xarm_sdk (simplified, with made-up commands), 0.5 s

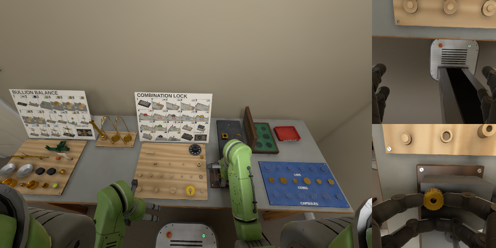R 356 -170 71, 0 0 -100, 100 4 0, 19, tips 18 -18 130, 18 17 130, -18 6 130, -18 -6 130. L 188 187 121, 0 0 -100, 0 -100 0, 126, tips 18 74 147, 18 -74 147, -18 -74 147, -18 74 147. Base. Camera 105 2 807, 61 1 -79, 2 -100 0
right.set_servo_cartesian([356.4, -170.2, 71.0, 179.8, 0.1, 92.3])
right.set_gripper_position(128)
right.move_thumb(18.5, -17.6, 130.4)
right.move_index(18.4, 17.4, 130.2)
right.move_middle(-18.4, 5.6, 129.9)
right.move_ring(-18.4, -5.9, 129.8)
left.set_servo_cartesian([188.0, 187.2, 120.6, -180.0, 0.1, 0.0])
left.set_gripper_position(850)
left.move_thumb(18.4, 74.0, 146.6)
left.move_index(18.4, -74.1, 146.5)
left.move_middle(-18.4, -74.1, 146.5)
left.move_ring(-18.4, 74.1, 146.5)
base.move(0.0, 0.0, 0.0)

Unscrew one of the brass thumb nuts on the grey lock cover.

right.set_servo_cartesian([371.8, -159.9, 70.9, 179.9, 0.1, 155.0])
right.set_gripper_position(29)
right.move_thumb(18.4, -9.2, 125.7)
right.move_index(18.4, 3.6, 124.0)
right.move_middle(-18.4, -5.3, 123.3)
right.move_ring(-18.4, 5.6, 123.1)
left.set_servo_cartesian([188.1, 187.3, 120.5, -180.0, 0.1, 0.0])
base.move(-0.2, -0.1, 0.0)
